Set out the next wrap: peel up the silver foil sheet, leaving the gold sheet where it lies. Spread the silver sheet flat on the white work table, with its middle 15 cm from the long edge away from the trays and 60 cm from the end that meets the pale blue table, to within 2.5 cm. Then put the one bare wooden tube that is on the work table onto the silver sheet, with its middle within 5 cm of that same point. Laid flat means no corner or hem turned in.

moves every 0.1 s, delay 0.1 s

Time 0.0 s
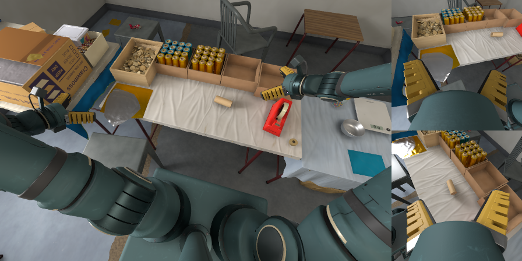C562 R572613362446557563564478574087e589523275 L401615336546547575582510443087e414518278

hold
L499506501502501504500
L497514502504502511496
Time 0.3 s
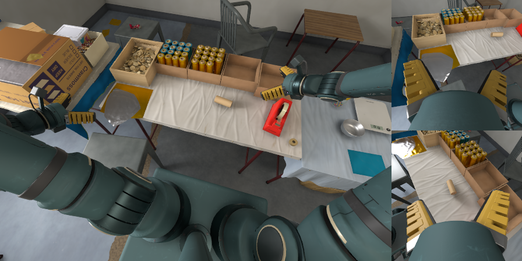C562 R572613362446557563564478574087e589523275 L401616337545547576581515443086e413518278

L496521503506503516500
L496522504507503517497
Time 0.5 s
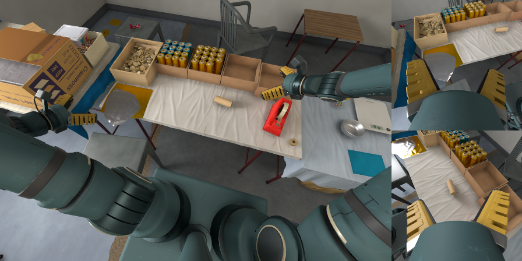C562 R572613362446557563564478574087e589523275 L400621337541549577577527442081e411520280

L496523504507503518500
L496522504507503518497
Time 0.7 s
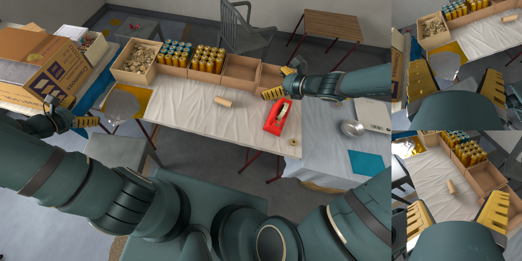C562 R572613362446557563564478574087e589523275 L400624338538549578573536442081e408522281

L496522504507503518500
L496522504507503517500
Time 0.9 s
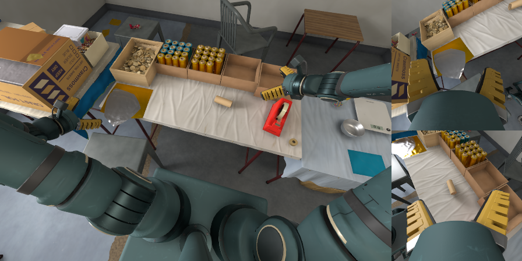C562 R572613362446557563564478574087e589523275 L399629339533550580567548443078e406525283

L496522503507503518500
L496522503507503518495
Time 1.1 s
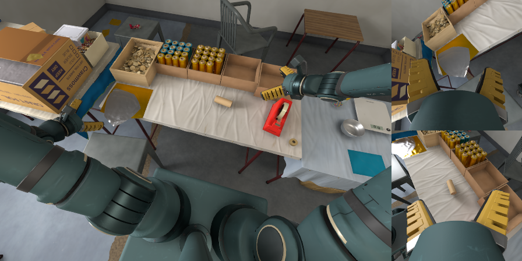C562 R572613362446557563564478574087e589523275 L398635340528549582556561444075e403528285

L496523504507503518500
L495522504507503518497
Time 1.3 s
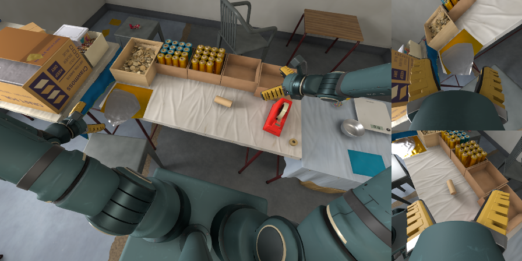C562 R572613362446557563564478574087e589523275 L397638341524549584550568446074e400532287

L495522504507504518500
L496522503507504518497
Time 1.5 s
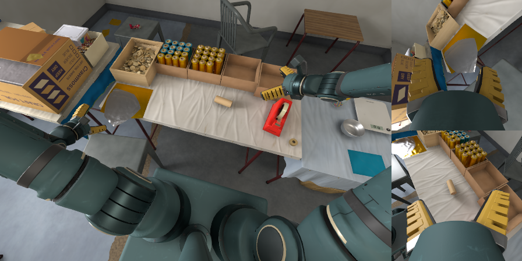C562 R572613362446557563564478574087e589523275 L396643341520547586539576449072e397536289

L496524504507503517500
L496526504507503518496
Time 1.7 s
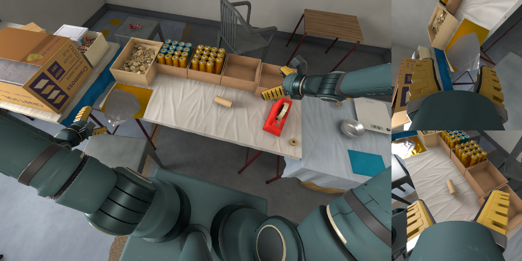C562 R572613362446557563564478574087e589523275 L395647342517545588528583452070e393541292

L496530505507503518500e481535510
L496535506507503518495
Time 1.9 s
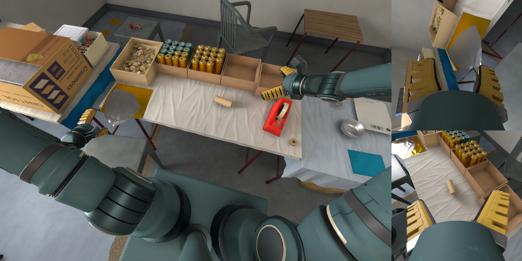C562 R572613362446557563564478574087e589523275 L394653343513543590516588456067e389548294

L497541507506503515500
L498548509505503513500
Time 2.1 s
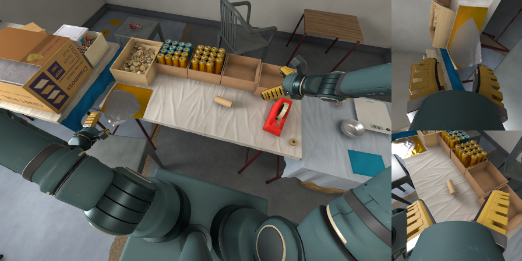C562 R572613362446557563564478574087e589523275 L394662345511540591505591460063e386558297

L499548509503501509500
L500543507502500505500
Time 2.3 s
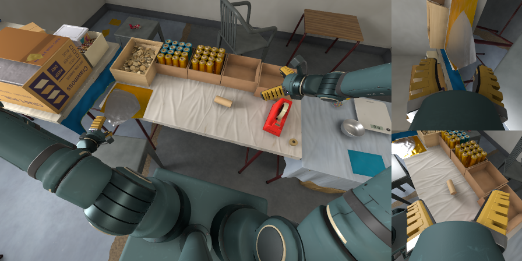C562 R572613362446557563564478574087e589523275 L393674347509538592497593462063e383569300

L500528505
L500513502500500500497
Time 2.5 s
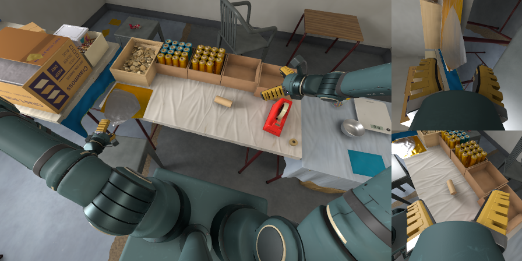C562 R572613362446557563564478574087e589523275 L393679348508537593496593463063e382576302

hold
hold
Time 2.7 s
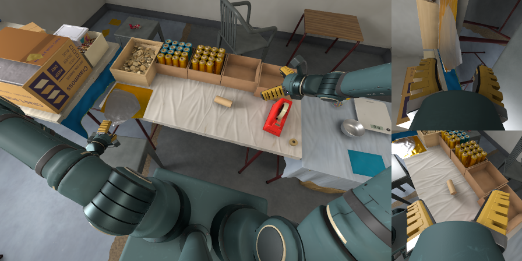C562 R572613362446557563564478574087e589523275 L393679348508537592496593463063e382577302

hold
hold
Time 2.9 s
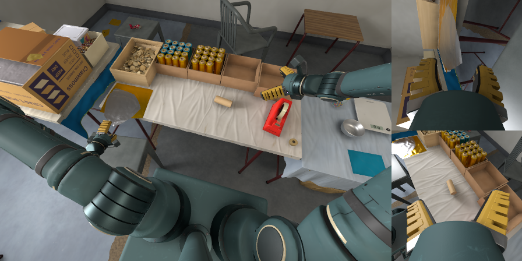C562 R572613362446557563564478574087e589523275 L393679348508537592497593463062e382577302

hold
hold
L500504514500500500493
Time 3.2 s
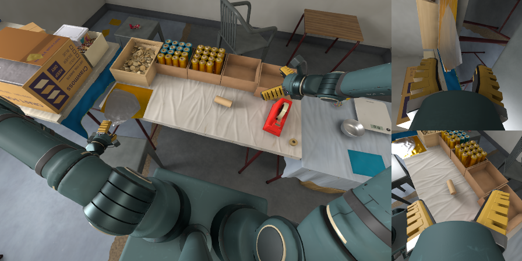C562 R572613362446557563564478574087e589523275 L393679348508537592497593463062e382577302

L499508527500500500484
L499510536
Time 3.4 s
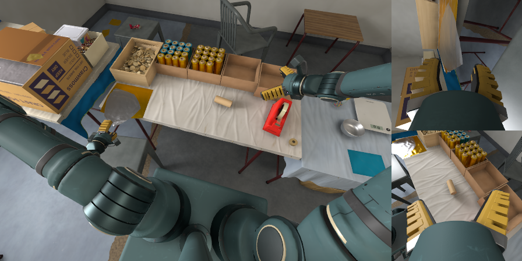C562 R572613362446557563564478574087e589523275 L393681353509537592497593463047e383578304

L498506533500500500479
L499495523
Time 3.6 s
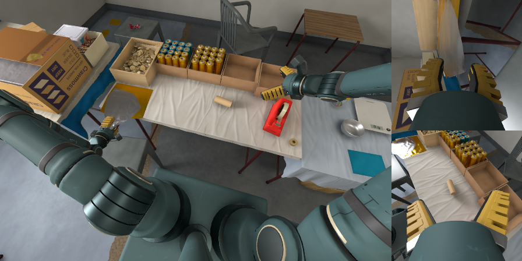C562 R572613362446557563564478574087e589523275 L393682360509537592497593463034e384580307

L499485510
L500487502
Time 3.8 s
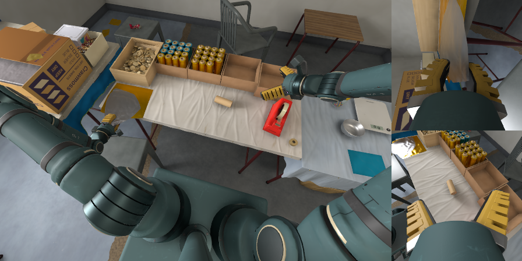C562 R572613362446557563564478574087e589523275 L393679363509537592497593463028e385577308

hold
hold
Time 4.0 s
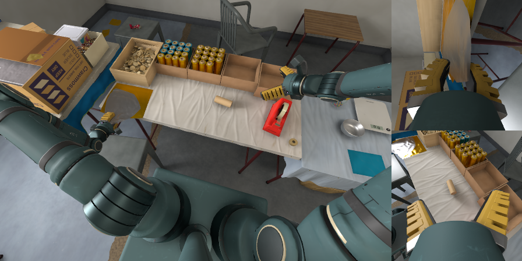C562 R572613362446557563564478574087e589523275 L393678363509537592497593463028e385576308

L500500500500500500472
hold
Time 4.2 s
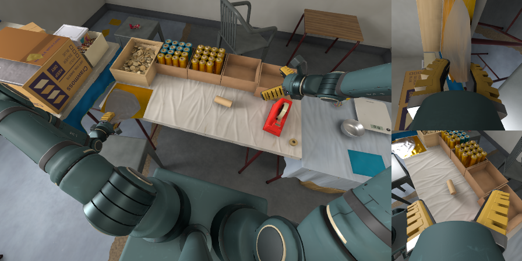C562 R572613362446557563564478574087e589523275 L393678363509537592497593463028e385576308

hold
hold
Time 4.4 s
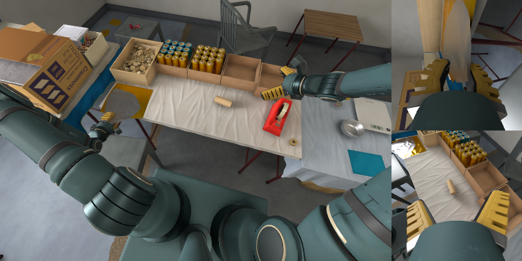C562 R572613362446557563564478574087e589523275 L393678363509537592496593463025e385576308

hold
hold
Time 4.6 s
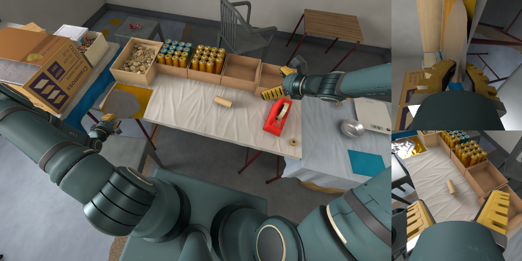C562 R572613362446557563564478574087e589523275 L393678363509537592496593463000e385576308

hold
hold
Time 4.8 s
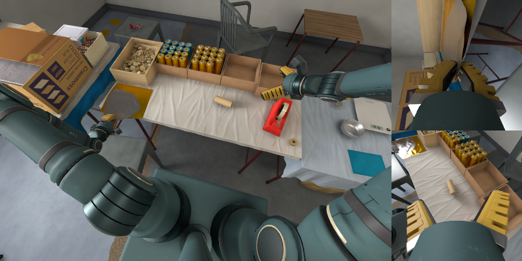C562 R572613362446557563564478574087e589523275 L393678363509537592496593463000e385576308

hold
hold
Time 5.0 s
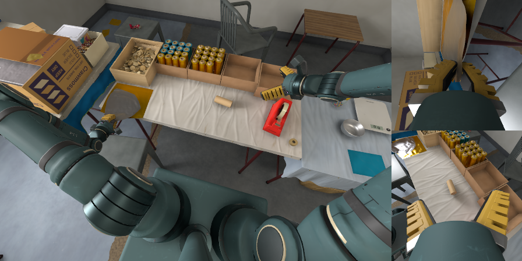C562 R572613362446557563564478574087e589523275 L393678363509537592497593463000e385576308

hold
hold
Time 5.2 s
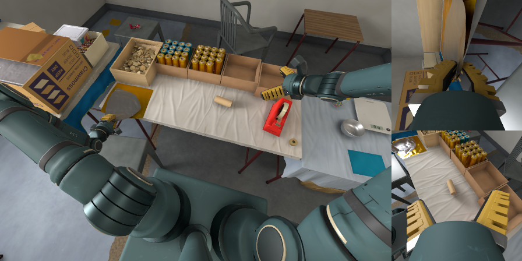C562 R572613362446557563564478574087e589523275 L393678363509537592496593463000e385576308

hold
hold
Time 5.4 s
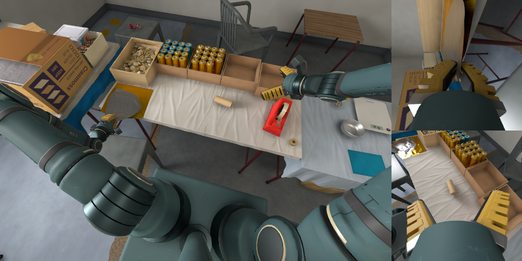C562 R572613362446557563564478574087e589523275 L393678363509537592496593463000e385576308

L500485505493500501500e507475500
L500470509486500501500e516451500
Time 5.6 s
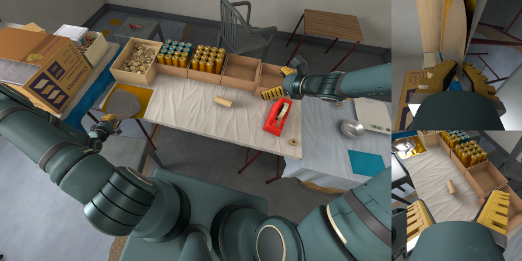C562 R572613362446557563564478574087e589523275 L393674364508543590496590457000e387573308

L502458514482500502500e525436499
L503456515480501502500
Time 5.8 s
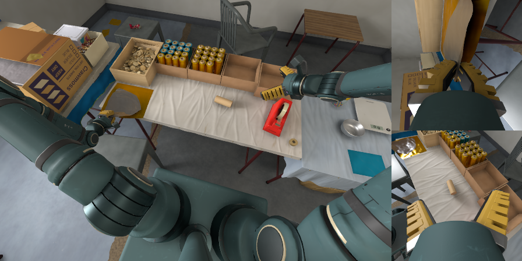C562 R572613362446557563564478574087e589523275 L393668366508551585495586449000e391560308

L503453517481501502500
L503453517482501502500
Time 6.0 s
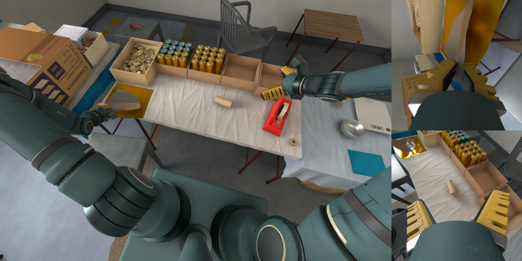C562 R572613362446557563564478574087e589523275 L394659369508563577493578438000e398548306

L504459516486501501500
L504467514489502501500e512475484
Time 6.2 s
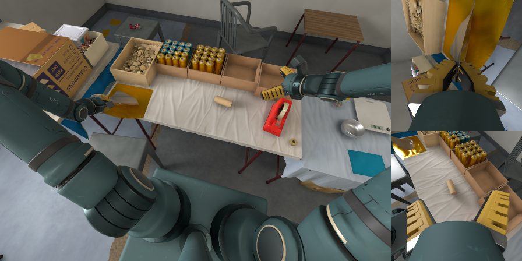C562 R572613362446556563564478574087e589523275 L394649373508571570492571430000e402539304

L503472512490502501500e506483484
L503473512492501501500e509484490
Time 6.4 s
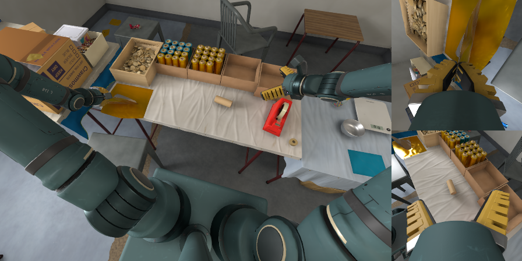C562 R572613362446557562564478574087e589523275 L396642376508577564490564424000e404535300

L505473513493501501500e518483500
L506475513493502501500e526483508
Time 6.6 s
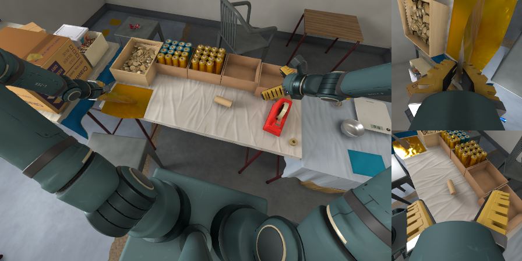C562 R572613362446557563564478574087e589523275 L396638378508579561490562422000e407532300

L506476512493502501500
L511475513493502501500
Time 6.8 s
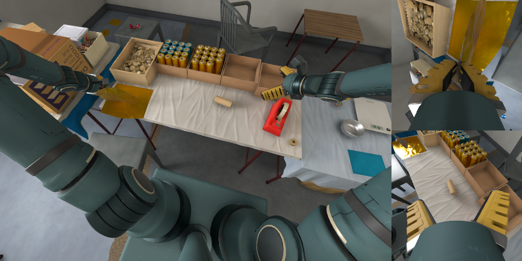C562 R572613362446557563564478574087e589523275 L398632381508582556487557419000e413528302

L522472518492503501500e529487509
L533474523492505501500e525490509
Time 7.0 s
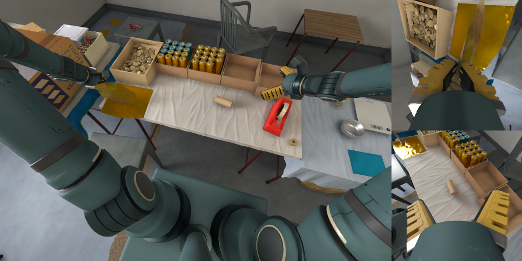C562 R572613362446557563564478574087e589523275 L403626385509585551484552416000e419525304

L542482524494507501500e523494511
L548492522497508500500e521498513
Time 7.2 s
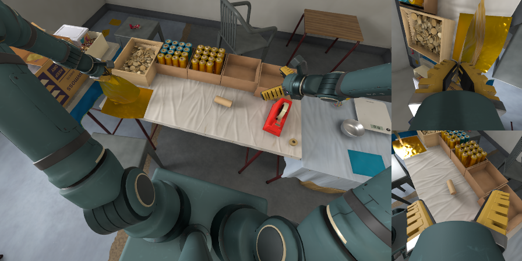C562 R572613362446557563564478574087e589523275 L412623390511587548480549415000e424524306

L552498521498508500500e520501514
L553500521499508500500e520502515
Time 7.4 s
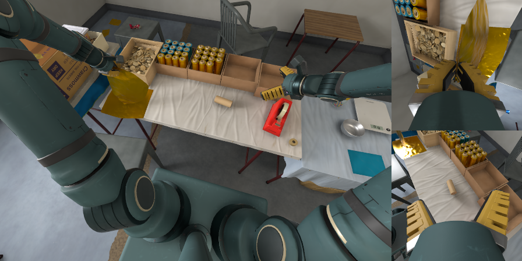C562 R572613362446557563564478574087e589523275 L423622394514588546475548416000e428524308

L554501521500508500500
L553501521500508500500
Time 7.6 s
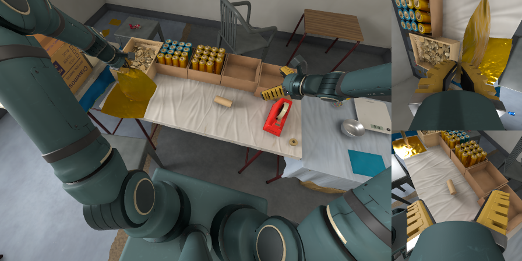C562 R572613362446557563564478574087e589523275 L431622397516588545471548417000e432524312

L553500521500508500500
L552501520500508500500
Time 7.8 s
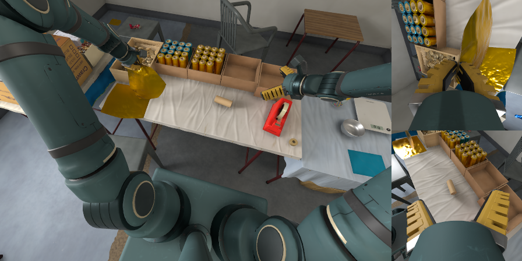C562 R572613362446557563564478574087e589523275 L444622403519588544465548419000e437525315

L552501520501509500500
L552501520501509499500
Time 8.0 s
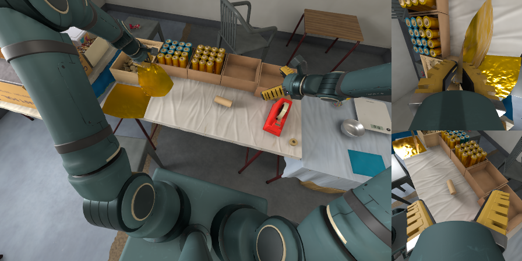C562 R572613362446557563564478574087e589523275 L453623406521588543461548421000e442527319

L552500520500508499500
L554500520500508500500
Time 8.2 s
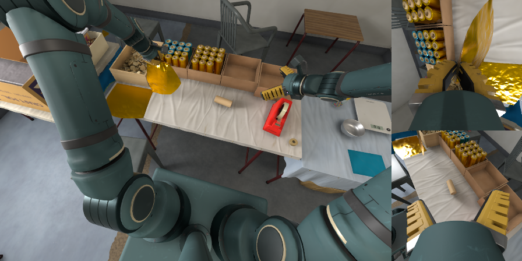C562 R572613362446557563564478574087e589523275 L466623411525588542456548424000e447529322

L553501520500508500500
L553501519500508500500
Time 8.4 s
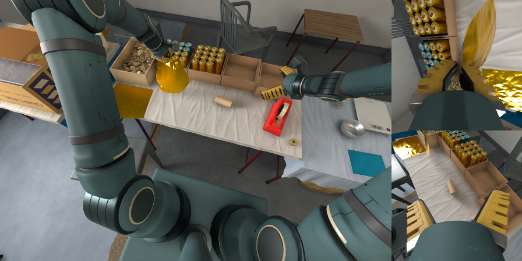C562 R572613362446557563564478574087e589523275 L477623415527588540452548427000e453531326

L551502517500508500500
L550503513501508500500
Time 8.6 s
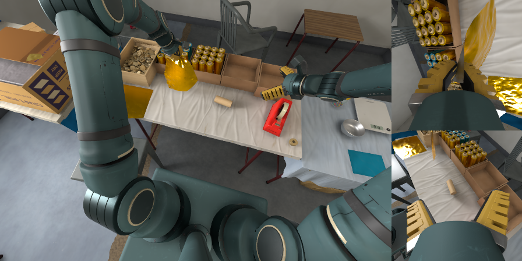C562 R572613362446557563564478574087e589523275 L485623418528588539449548429000e459534329

L546505505501507500500
L541506498500506500500
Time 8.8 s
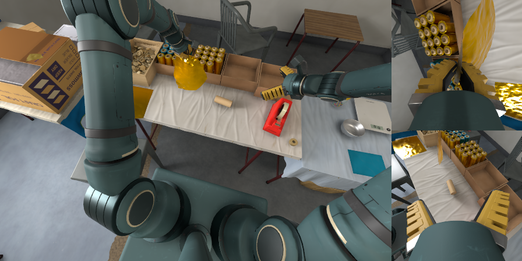C562 R572613362446557563564478574087e589523275 L497625419531588537444548433000e464537331

L535508492500505500500
L525508490500504499500
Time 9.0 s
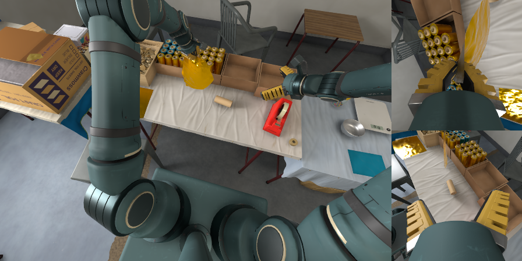C562 R572613362446557563564478574087e589523275 L504626417532588536442548434000e467538331

L513504493
L503501498
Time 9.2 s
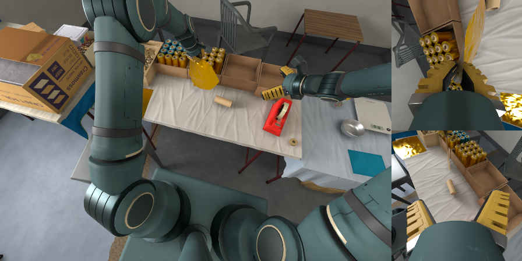C562 R572613362446557563564478574087e589523275 L505627416533587536441548435000e468538331

hold
hold
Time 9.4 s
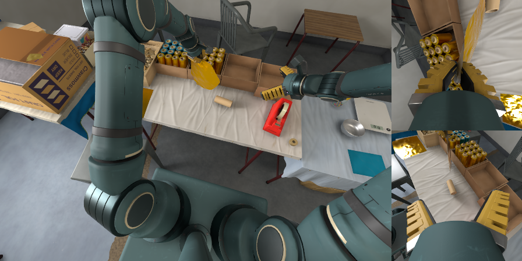C562 R572613362446557563564478574087e589523275 L505627416533587536441549435000e468538331

L500500500
hold
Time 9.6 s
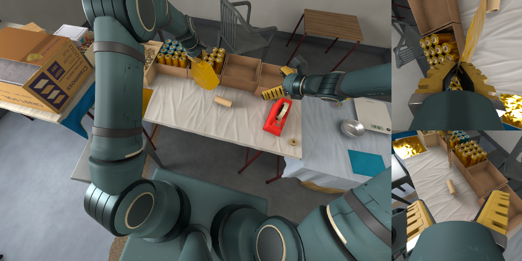C562 R572613362446557563564478574087e589523275 L505627416533587536441549435000e468538331

hold
hold
